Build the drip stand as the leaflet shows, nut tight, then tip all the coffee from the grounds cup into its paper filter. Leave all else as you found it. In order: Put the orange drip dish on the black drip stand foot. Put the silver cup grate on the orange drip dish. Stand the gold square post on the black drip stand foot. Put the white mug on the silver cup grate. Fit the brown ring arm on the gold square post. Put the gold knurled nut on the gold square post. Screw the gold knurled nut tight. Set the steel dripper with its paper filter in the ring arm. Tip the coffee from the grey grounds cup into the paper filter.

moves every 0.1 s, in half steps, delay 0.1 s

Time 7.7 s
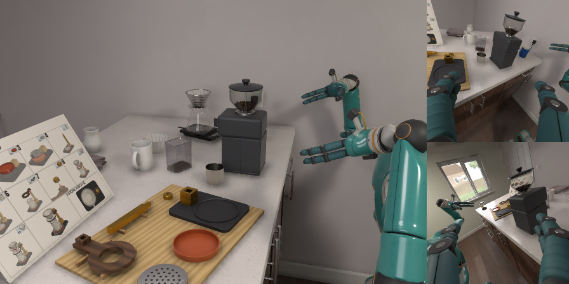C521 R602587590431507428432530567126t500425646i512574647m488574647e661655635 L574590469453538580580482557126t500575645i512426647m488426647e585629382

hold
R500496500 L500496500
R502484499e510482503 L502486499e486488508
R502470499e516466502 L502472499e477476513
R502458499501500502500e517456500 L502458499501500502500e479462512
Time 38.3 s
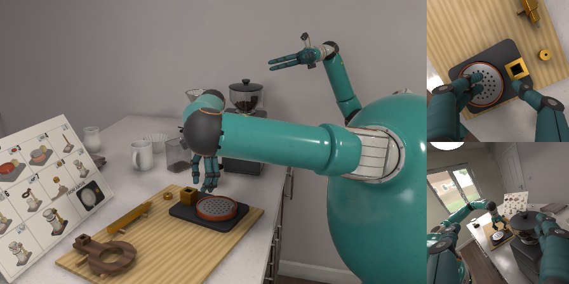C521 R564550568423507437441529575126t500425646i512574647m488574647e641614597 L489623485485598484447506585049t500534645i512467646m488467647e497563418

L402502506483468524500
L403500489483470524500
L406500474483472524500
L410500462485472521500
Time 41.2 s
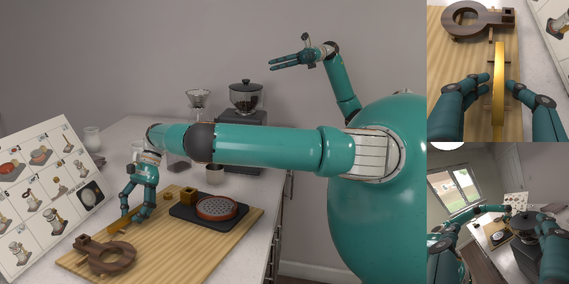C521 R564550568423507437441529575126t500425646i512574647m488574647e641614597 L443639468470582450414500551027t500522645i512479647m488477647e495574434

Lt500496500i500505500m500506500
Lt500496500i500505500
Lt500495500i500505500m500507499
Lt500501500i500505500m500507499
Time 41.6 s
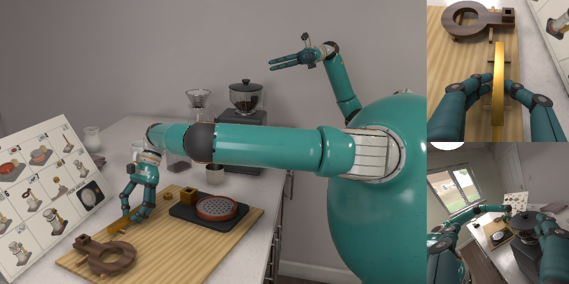C521 R564550568423507437441529575126t500425646i512574647m488574647e641614597 L443639468471582450414500551019t500518645i512484647m488479647e495574434

Li500501500m500507499
Lm500506500
Lm500505500
Lm500506500
L498502501i500501499m500502499
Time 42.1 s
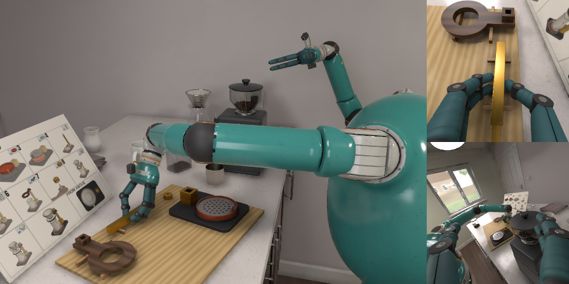C521 R564550568423507437441529575126t500425646i512574647m488574647e641614597 L443639468470582450414500551017t500520646i512485647m488486648e495574434

Lt500490496i500508497m500509496
Lt500481492i500515494m500516493
Lt500475488i500520491m500521490
Lm500520491
Lt500480491i500517493m500518492
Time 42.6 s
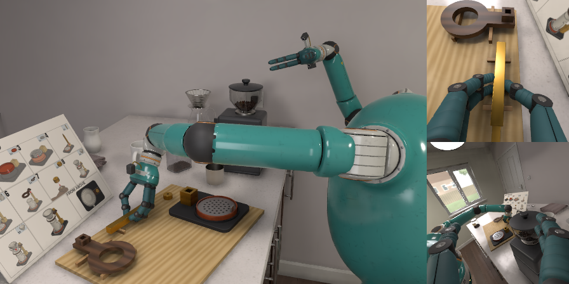C521 R564550568423507437441529575126t500425646i512574647m488574647e641614597 L443639468470582450414500551012t500517644i512487646m488487646e495574434

Lt500485494i500513495m500514495
hold
L500498500
L500488500m500514494
L500474500
L500454500502500499500
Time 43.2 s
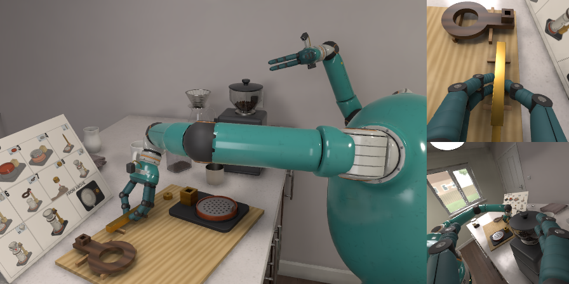C521 R564550568423507437441529575126t500425646i512574647m488574647e641614597 L443638468470582451414500551012t500517645i512487646m488487647e495574433

L503440501504500499500
L510438505510500494500t500481492i500515494m500515494
L519442510519500488500t500479490i500517492m500517492
L529448514531500481500t500477488i500519491m500519491
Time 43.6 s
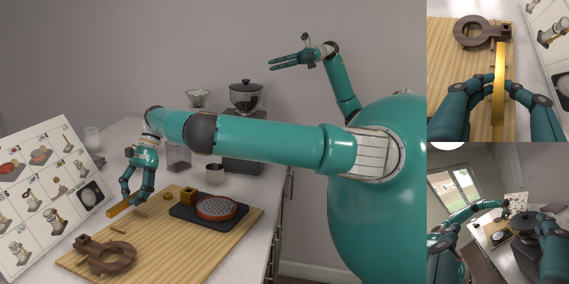C521 R564550568423507437441529575126t500425646i512574647m488574647e641614597 L444626469473586456414499551012t500517645i512488646m488487647e496568431

L538452515540498476500t500477489
L541456516544498474500e507476446
L541460518544500474500
L541466518545500472500
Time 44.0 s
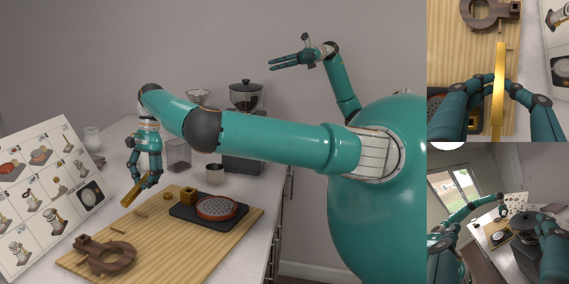C521 R564550568423507437441529575126t500425646i512574647m488574647e641614597 L453616473489598483414499550012t500517645i512488646m488488647e497562420

L541470518545500472500
L541476518546500474500
L543480517546498474500
L543488517545498472500
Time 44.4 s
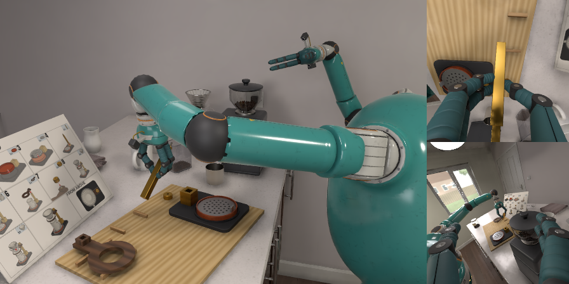C521 R564550568423507437441529575126t500425646i512574647m488574647e641614597 L462609478508598517414499550012t500517645i512488646m488488647e499562409

L542492520547500471500
L542498520546500474500
L541502518546500474500
L543508517547500473500
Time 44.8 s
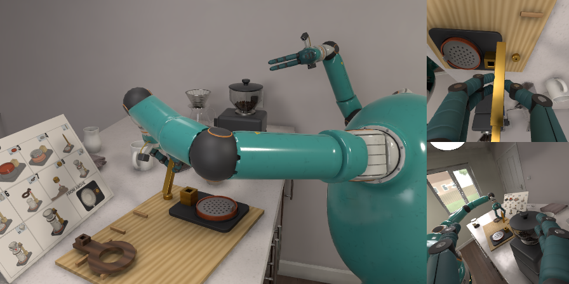C521 R564550568423507437441529575126t500425646i512574647m488574647e641614597 L472607483527584548413499550012t500517645i512488646m488488647e501566397

L541510518546500474500
L534508515534498478500
L523506510524498484500
L513504506514500492500
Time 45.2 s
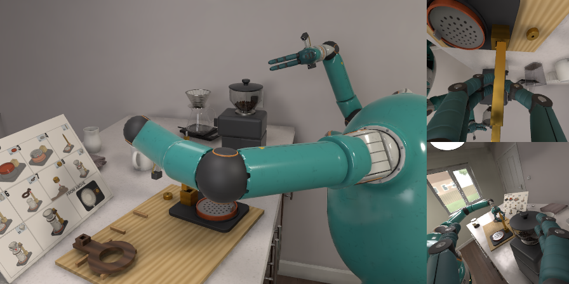C521 R564550568423507437441529575126t500425646i512574647m488574647e641614597 L480608487539561569413500549012t500517645i512488646m488488647e504572389

hold
hold
hold
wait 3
L500502504497504499500
